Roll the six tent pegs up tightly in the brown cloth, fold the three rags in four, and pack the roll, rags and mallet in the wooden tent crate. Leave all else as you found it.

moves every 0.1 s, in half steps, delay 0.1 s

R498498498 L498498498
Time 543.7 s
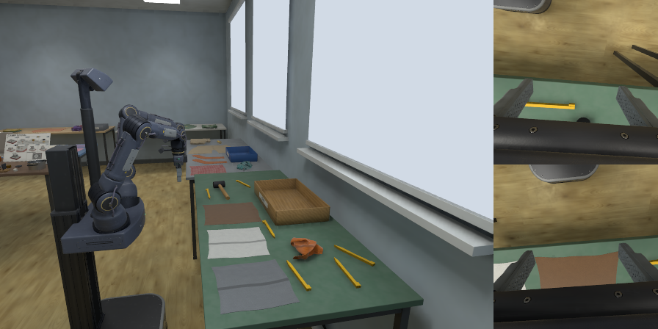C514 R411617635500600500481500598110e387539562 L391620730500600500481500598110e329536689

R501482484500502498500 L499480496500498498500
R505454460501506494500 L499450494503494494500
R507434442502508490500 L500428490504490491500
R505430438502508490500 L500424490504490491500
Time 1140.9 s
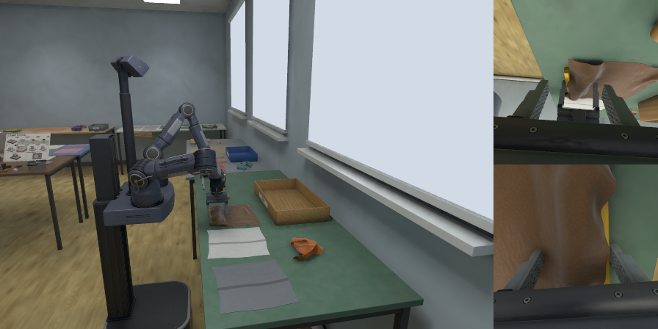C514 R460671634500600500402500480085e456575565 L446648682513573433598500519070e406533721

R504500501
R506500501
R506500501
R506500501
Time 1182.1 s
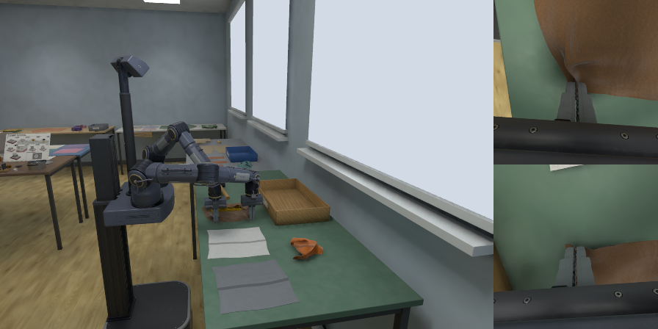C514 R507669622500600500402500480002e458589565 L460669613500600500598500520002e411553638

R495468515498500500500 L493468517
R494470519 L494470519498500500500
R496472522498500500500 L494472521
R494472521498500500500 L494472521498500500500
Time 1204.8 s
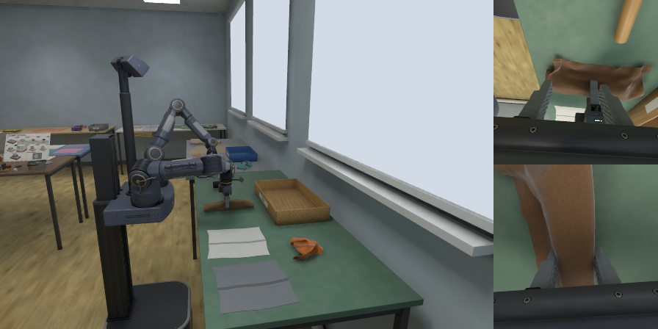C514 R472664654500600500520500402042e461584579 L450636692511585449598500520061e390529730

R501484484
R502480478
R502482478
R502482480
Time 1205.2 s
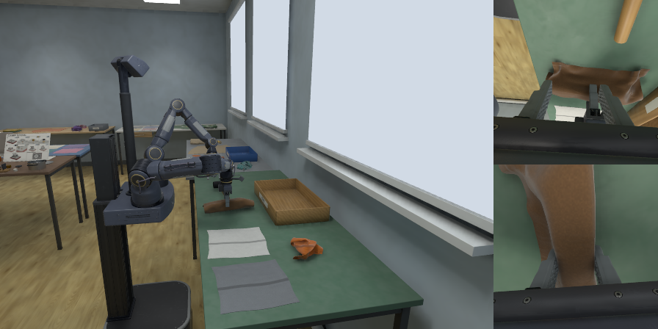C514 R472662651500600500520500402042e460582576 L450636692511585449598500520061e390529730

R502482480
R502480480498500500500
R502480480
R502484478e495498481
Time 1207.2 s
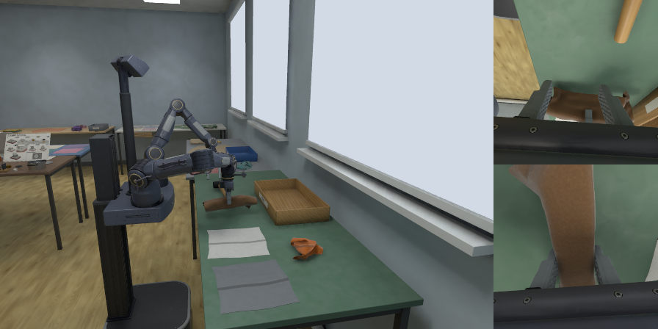C514 R476651634500600500520500402042e454574561 L450636692511585449598500520061e390529730

hold
hold
hold
R497504504
R496512509502502500500
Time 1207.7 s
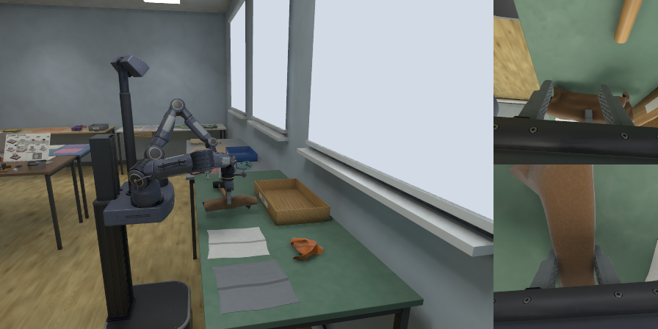C514 R476651634500600500520500402042e454574561 L450636692511585449598500520061e390529730

R496518513e508520510
R496518513
R496514513
R495510515
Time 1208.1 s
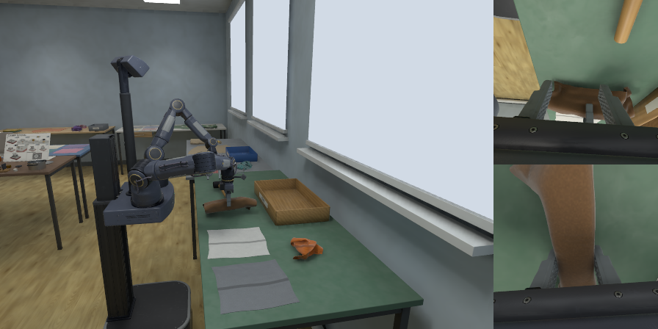C514 R475655636500600500519500402042e455577562 L450636692511585449598500520061e390529730

R492508519
R494508519
R495508517
R494508519
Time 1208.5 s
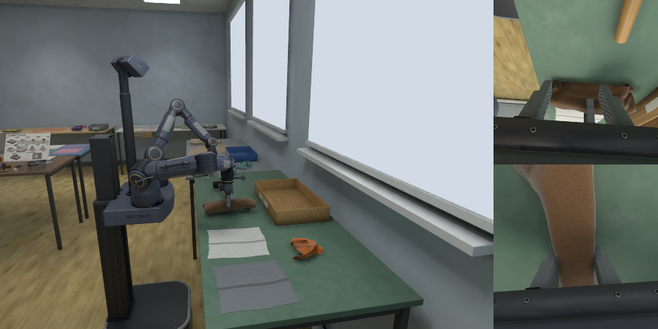C514 R474657640500600500519500402042e457578566 L450636692511585449598500520061e390529730

R494508519
R494508519
R492508519
R493508517
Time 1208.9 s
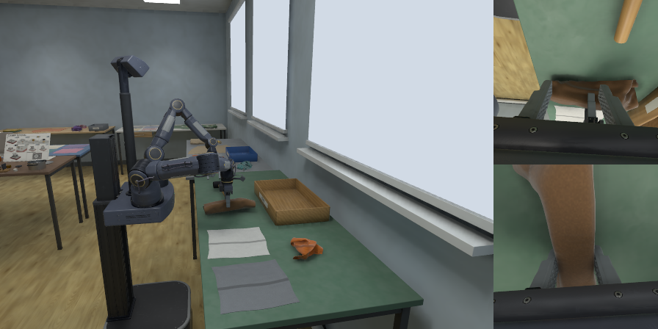C514 R474660645500600500519500402042e458580570 L450636692511585449598500520061e390529730

R495508517e507516518
R494508519
R494510519
R494510519
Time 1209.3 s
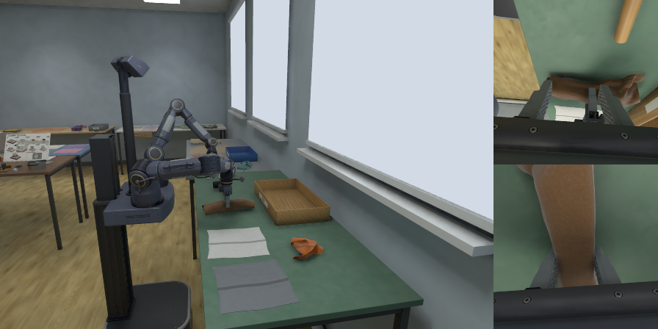C514 R473662649500600500519500402042e460582574 L450636692511585449598500520061e390529730

R495508517
R495508517
R495510517
R495510517
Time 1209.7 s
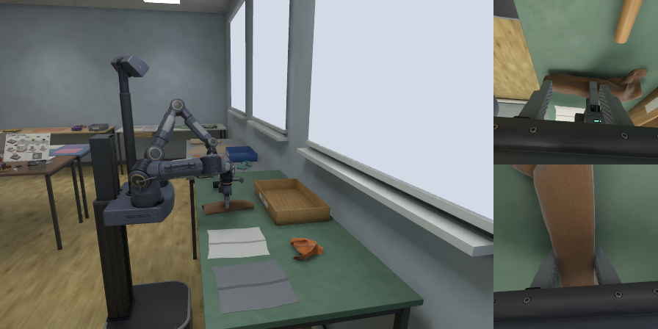C514 R472664653500600500519500402042e461584578 L450636692511585449598500520061e390529730

R495508517
R494508519
R494508519
R494508519
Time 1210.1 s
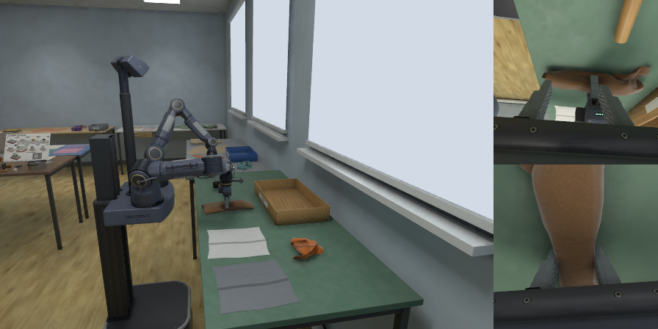C514 R471667657500600500519500402042e461585582 L450636692511585449598500520061e390529730

R494506519e503514517
R492508521
R494506513
hold
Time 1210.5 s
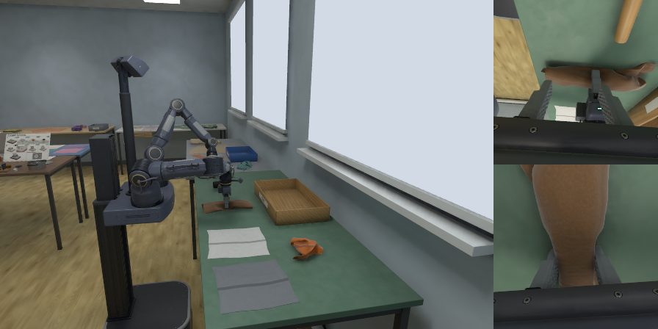C514 R470668661500600500519500402042e462587586 L450636692511585449598500520061e390529730

hold
hold
hold
hold
R498498500500500500500
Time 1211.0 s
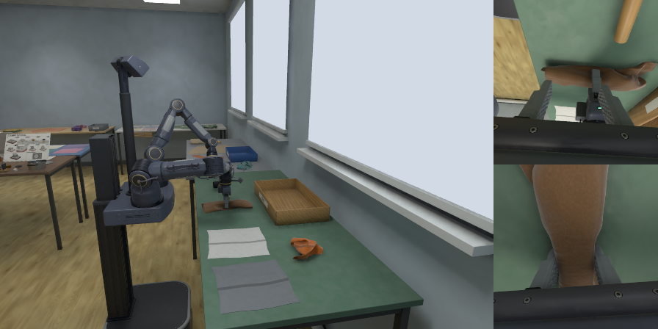C514 R470668661500600500519500402042e462587587 L450636692511585449598500520061e390529730

hold
hold
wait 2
R498500498500500500510
R498502498502500500505
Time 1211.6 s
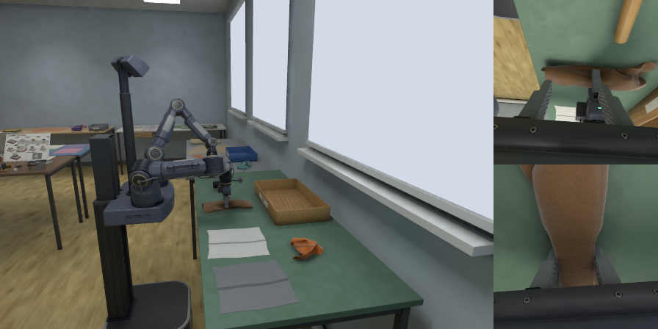C514 R470667662500600500519500402042e462587587 L450636692511585449598500520061e390529730

R498504500
hold
hold
hold
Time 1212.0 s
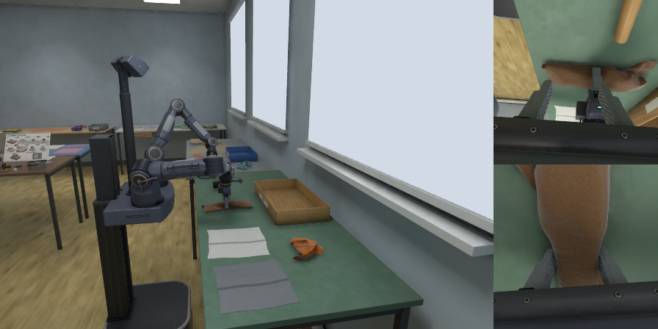C514 R470668662500600500519500402052e462587587 L450636692511585449598500520061e390529730

R496498497
hold
R498498498500500500505
hold
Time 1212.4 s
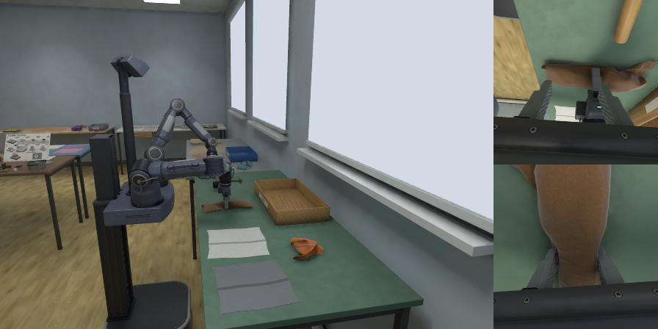C514 R470668661500600501519501402047e462587586 L450636692511585449598500520061e390529730

hold
hold
hold
R498498500
R498498500500500500506
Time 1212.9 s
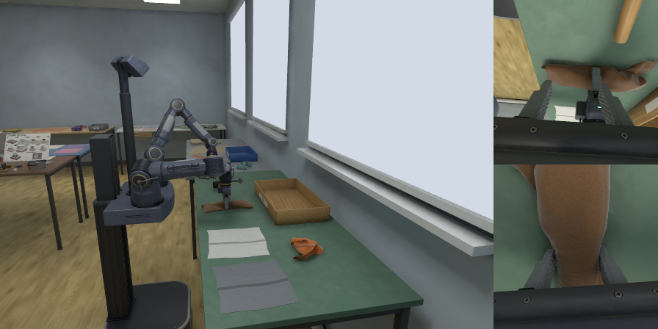C514 R470668661500600500519500402052e462587586 L450636692511585449598500520061e390529730

R498496500
R498496498500500500508
R498494498
R498494498500500500504
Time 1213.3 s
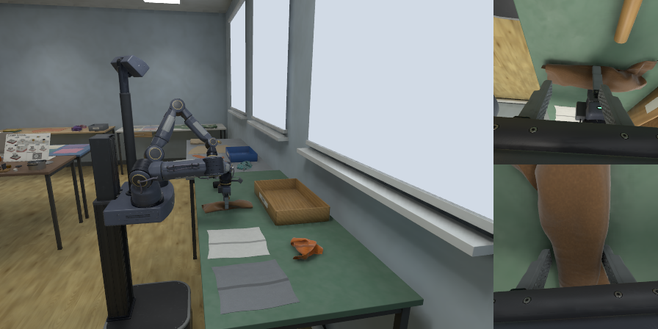C514 R470668661500600500519500402066e462587586 L450636692511585449598500520061e390529730

R498492500
hold
R500496500
hold
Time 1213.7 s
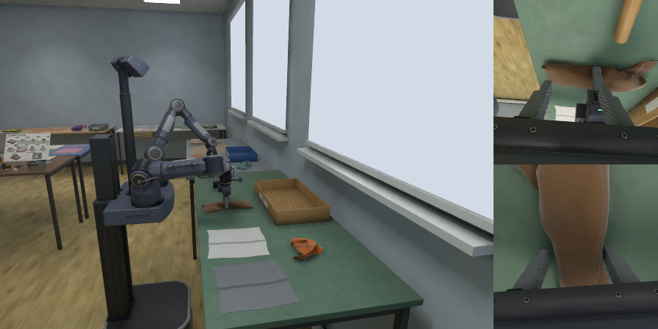C514 R470667661500600500519500402070e462586586 L450636692511585449598500520061e390529730

hold
hold
R498474498500500498500
R498452498500500498503
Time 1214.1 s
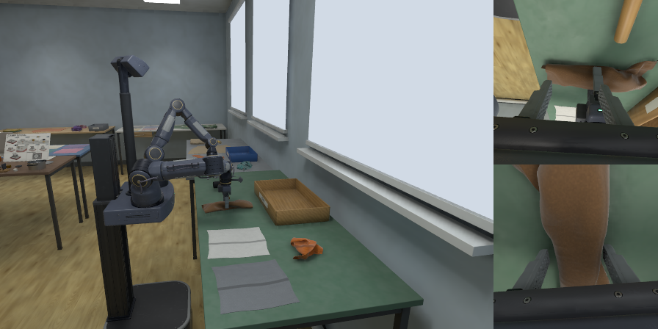C514 R470666661500600500519500402070e462586586 L450636692511585449598500520061e390529730

R502442498e495472493
R508444499500498500506e496480497
R518448501
R526452503500500500503
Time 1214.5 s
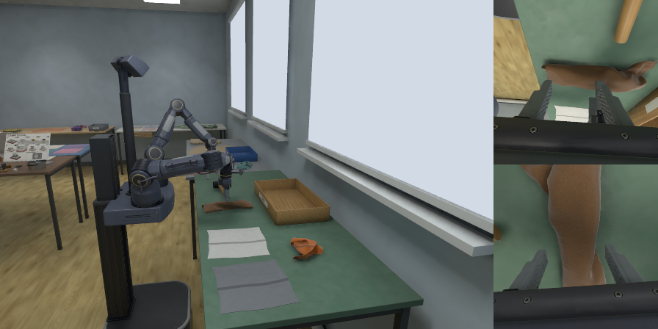C514 R472654662501600500520500402076e461581585 L450636692511585449598500520061e390529730

R534454502
R534454502500500500503
R534454502
R532454504
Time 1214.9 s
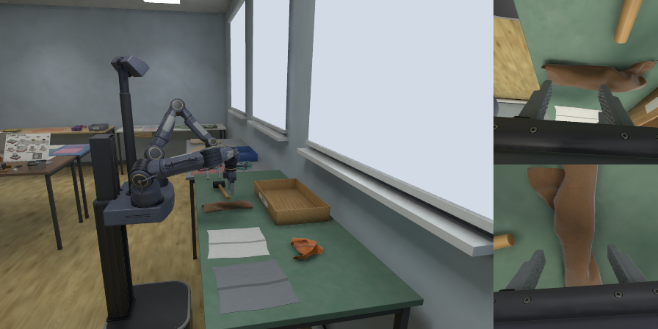C514 R479645662500600500520500402082e460576586 L450636692511585449598500520061e390529730

R534454502e498492512
R532454502500500500505e499494516
R532454502e499494518
R534454502500500500503
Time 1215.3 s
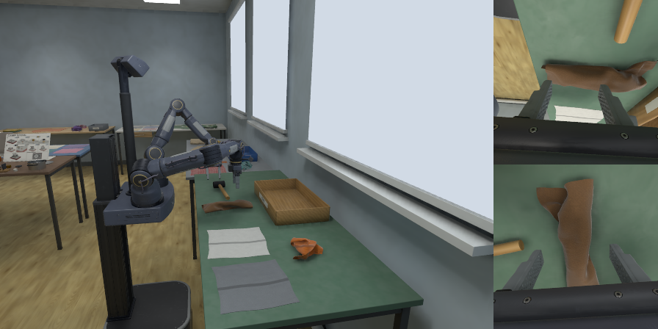C514 R486635663500600500520500402087e459574589 L450636692511585449598500520061e390529730

R534454502
R530458503
R518472501
hold
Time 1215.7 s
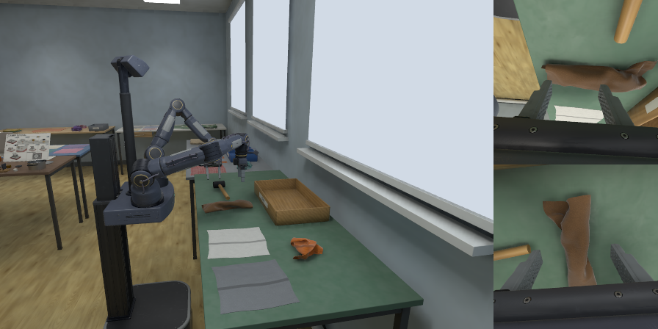C514 R493626664500600500520500402090e459571593 L450636692511585449598500520061e390529730

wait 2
R498498498
hold
B501496500
B502489500
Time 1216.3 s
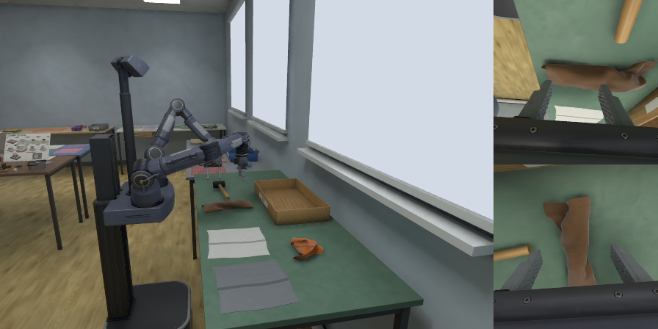C514 R494626664500600500520500402090e458571594 L450636692511585449598500520061e390529730

B503480501
L499498494 B503473501
B504465501
B506457501
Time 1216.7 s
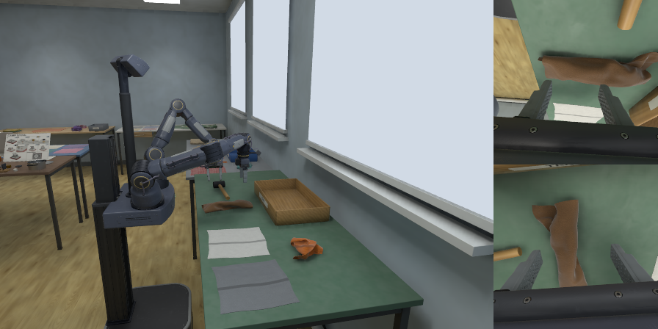C514 R496626655500600500520500402090e461571587 L453636683511585449598500520061e392529723

B507452502
B508446502
B508441502
B509435502
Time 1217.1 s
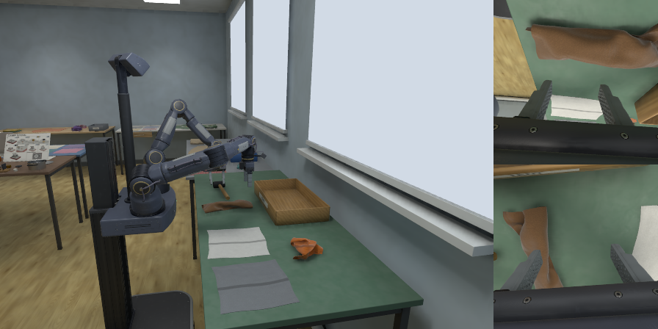C514 R503626636500600500520500402090e467571568 L459636664511585449598500520061e398529704

B509434502
B510430502
B510429502
B510427503
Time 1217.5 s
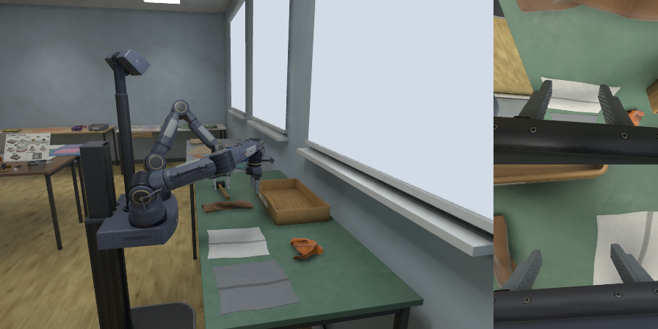C514 R512626609500600500521500402090e477571541 L468636636511585449598500521061e406529677

B510429503
B510429502
B510431502
B509436502
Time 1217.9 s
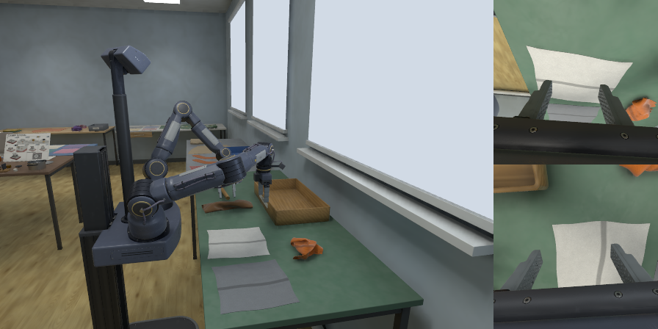C514 R522626580500600500522500402090e487571513 L478636608512585449598500522061e416529648

B509440502
B508444502
B507450502
B506456501
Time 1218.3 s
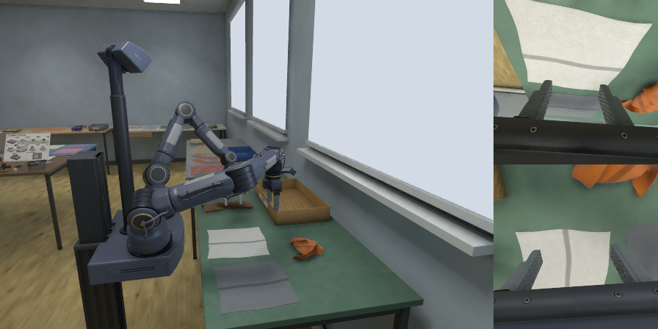C514 R531626557500600500522500403090e496571488 L486636584512585449597500522061e424529623

B505462501
B504470501
B503478501
B502486500
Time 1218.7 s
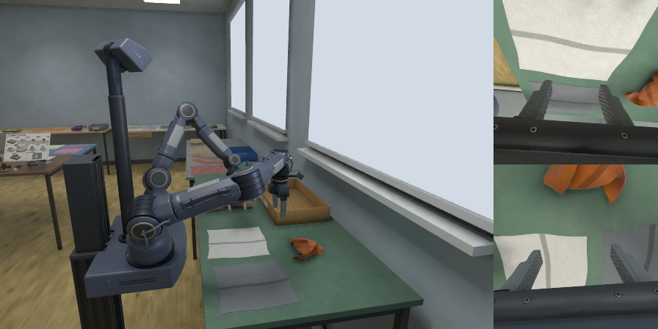C514 R535626543500600501523501403090e502571473 L491636570512585450597500523061e429529607

hold
hold
hold
hold
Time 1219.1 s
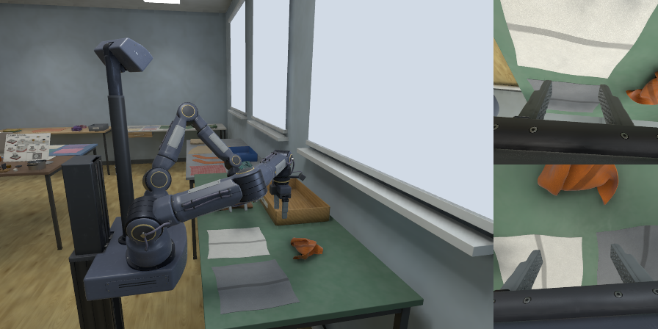C514 R536626541500600500523500403090e503571470 L492636568512585449597500523061e430529604

hold
hold
hold
hold
R485502495500514500495 L495500507506500501497
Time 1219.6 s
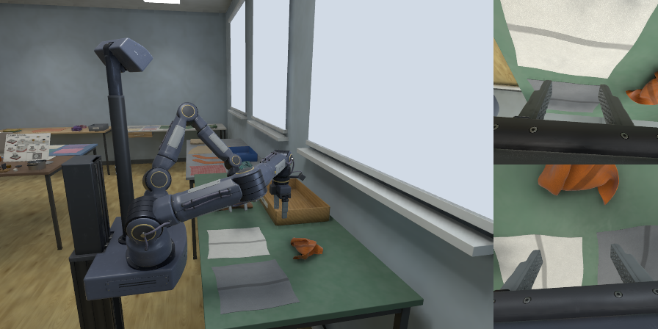C514 R536626541500600500523500403090e503571470 L492636568512585449597500523061e430529604

R471506491500530500490 L493500517510500502496
R464506487500536500500 L492500521512500502500
R464506487500536500485 L492500523512500502500
R466506488500536500500 L490500521512502502500
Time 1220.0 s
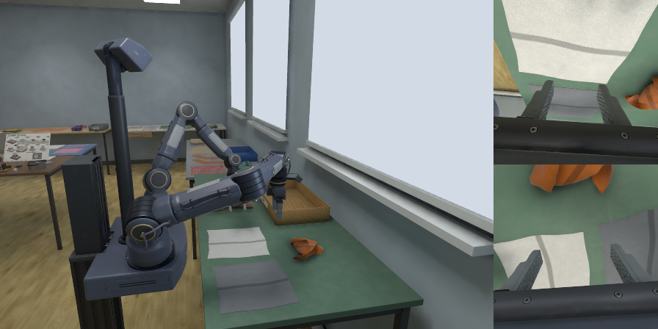C514 R532627540500600500506500400090e503569467 L491636571511588454597500523057e430528603

R466506488500536500492e497494481 L490502521514502503497
R464506487500536500500e499498482 L490502521514500503500
R465506490500536500495e497494483 L492500521512500502500
R465506490500536500500 L492500523512500502500
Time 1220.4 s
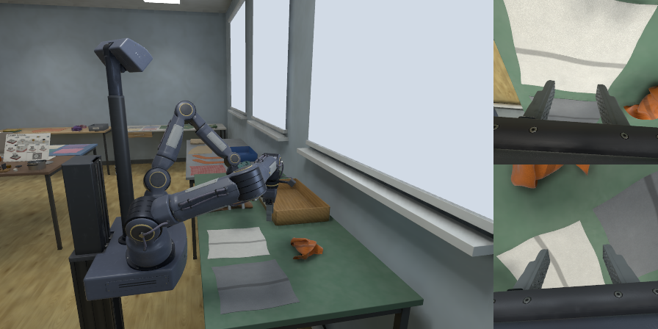C514 R524629538500600500479500402069e502567462 L489636576509592462598499522054e428526601

R463508489500536500495 L492502521511500504496
R466508488500536500500 L490502521511500504500
R466508488500536502497 L490502521514502503500
R465508490500536502500 L490500521514502503500
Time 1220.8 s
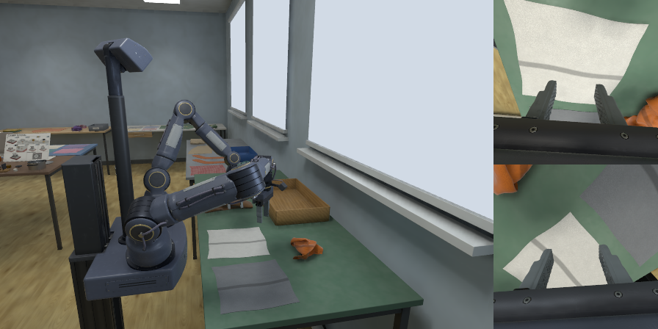C514 R517630535501600500454500411059e501564459 L488637581507595470598500522050e428525599

R467508490500534500497 L492500521512500502497
R465510490500536500500e496492489 L492500523512500502500
R465510490500536500496e498496489 L490500521512500502500
R465508490500536500500 L490500521514502503500
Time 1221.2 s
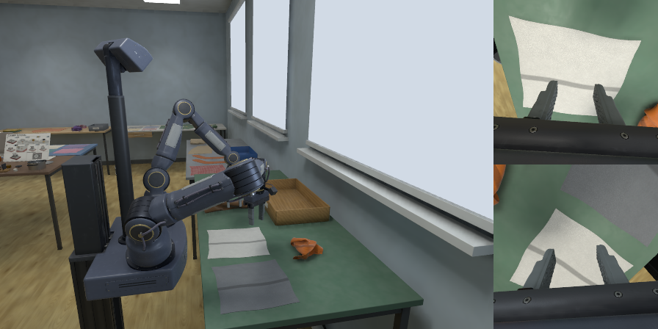C514 R510633533500600500432500426053e499561457 L486637586505598479598499521047e428524598

R465510490500536500497 L492500523514502503497
R465510492500536500500 L492500521511500504500
R465510492500536500497 L490500521511500504500
R465510492500536500500 L490500521512500502500
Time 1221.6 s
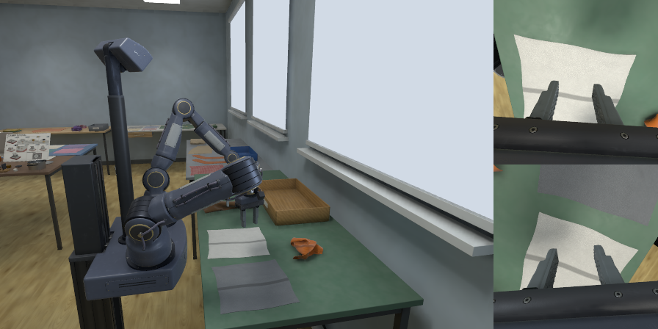C514 R503635532500600500415500447046e498559456 L485638590503599488598500520044e428524596

R465510490500536500497 L492500523512500502496
R465508490500536500500e495492495 L492500523514500503500
R467508490502532500500 L492500519512502502500
R479506492500520500500 L494500511508502501500
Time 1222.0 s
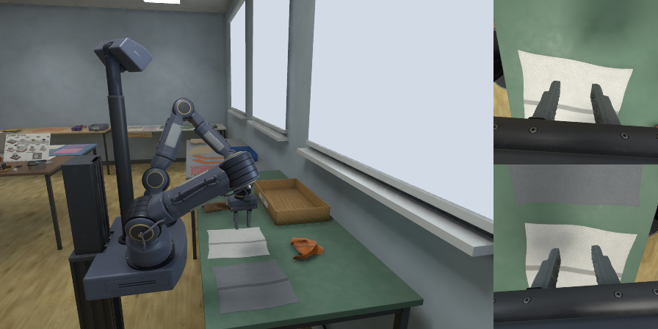C514 R496637530500600500404500471040e496556455 L483638595501600497598500520040e428523595

R492502497500508500500
hold
hold
R497522504500500500500 L499522492
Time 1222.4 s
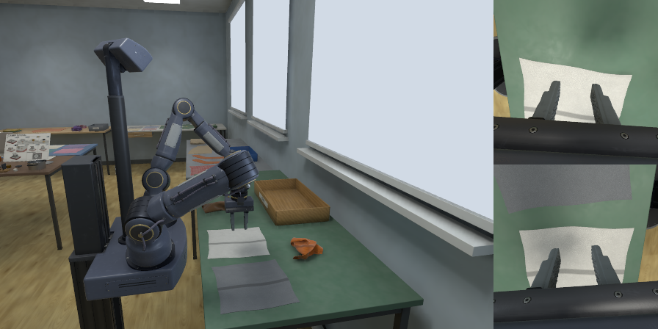C514 R494638529500600500402500480040e496555455 L483638597500600500598500519040e428523594

R497544508500502500500 L503546484500502500500
R496556509500504500500 L503556482500504500500
R496556509500504500500 L503554482500504500500
R496554509500504500500 L503554482498504500500
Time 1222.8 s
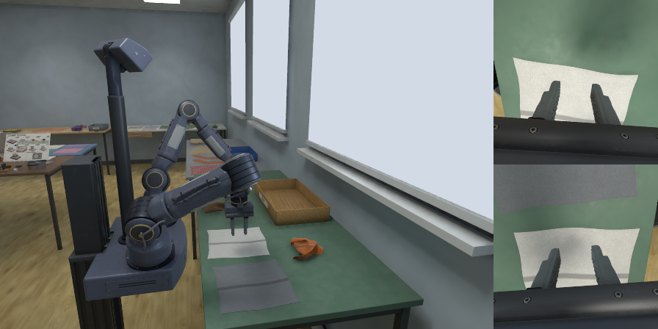C514 R494646531500600500402500482040e498558458 L483646595500600500598500518040e435526595

R497554508502504500500e517536517 L503554482498504498500
R497554506e518540515 L503554486500504498500
R498556502500502500500 L500556490
R500556500 L499556496
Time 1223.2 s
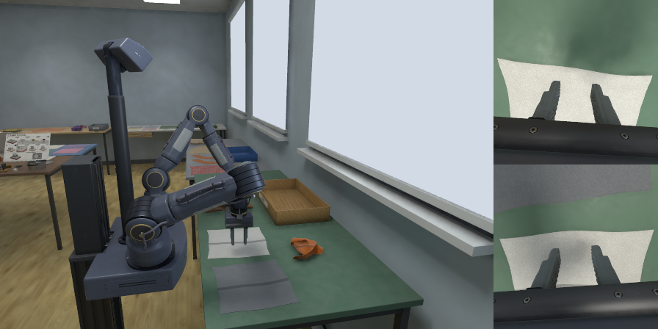C514 R493658533499600500401500484040e501565462 L484658591500600500599500515040e445531595

R500550500 L498552498
R498530500 L498532500
hold
L498498500
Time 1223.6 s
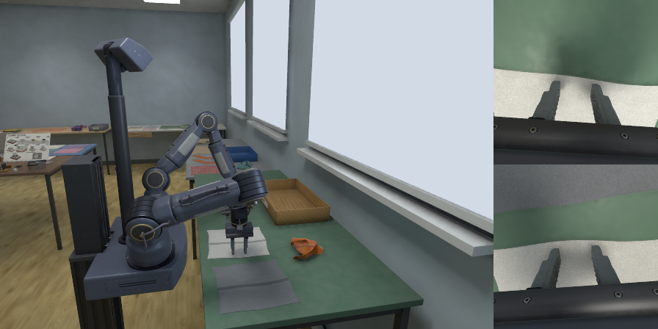C514 R493668533499600500401499485040e503571466 L484669591500600500599500515040e454538594

L498498498
R498500498
R498504498 L500502498
R498506500 L498504500
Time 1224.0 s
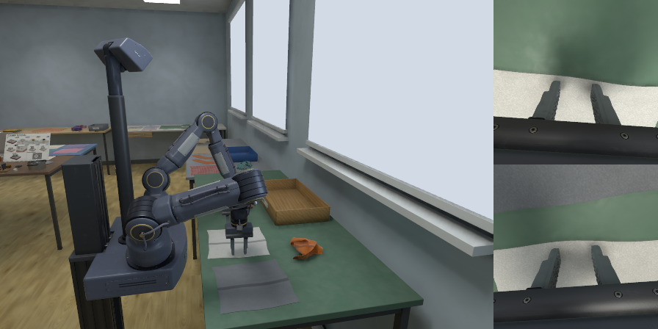C514 R493668533500600500401500485040e503571466 L484669591500600500599500515040e454538594

R500508500 L498506500500502500500
R500506500502500498500 L498506500
R498504498
hold
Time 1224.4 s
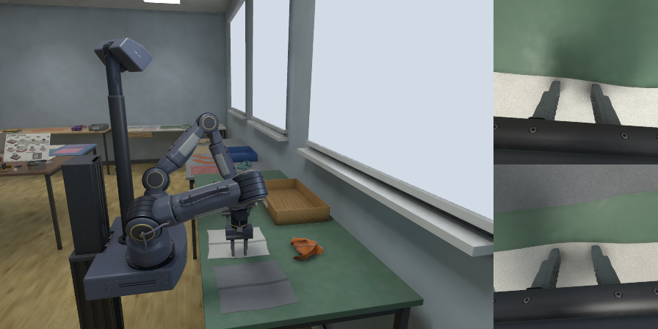C514 R493670533500600500401500485040e504572466 L484670591500600500599500514040e455539595

hold
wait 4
L500500500
hold
L498498500
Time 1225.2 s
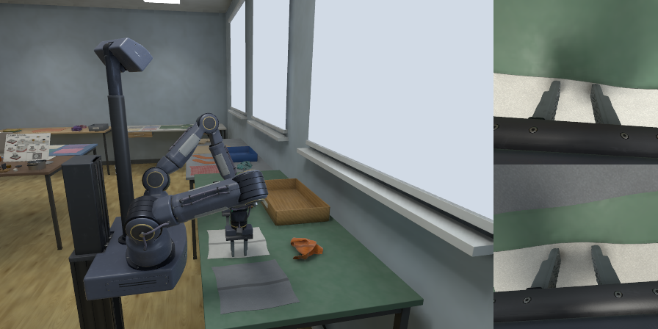C514 R493670533500600501401500485040e504572466 L485670591500600500599500514040e455539595

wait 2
L498500498
R498502500 L498502498
L498504500
R498502498500500500494 L498504500500500500495
hold
L498502500
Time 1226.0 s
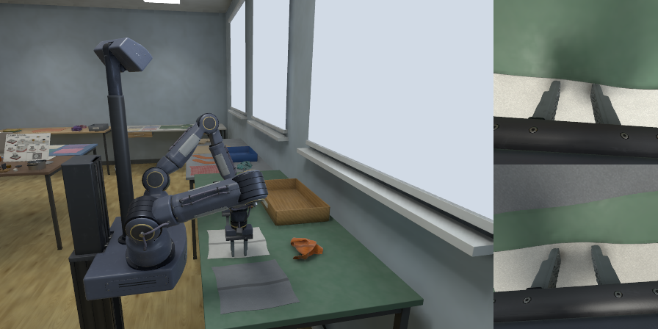C514 R493670533500600501401500485040e504572466 L485670591500600500599500514040e455539595

R498504500
hold
hold
R498502498500500500497 L498502500500500500496
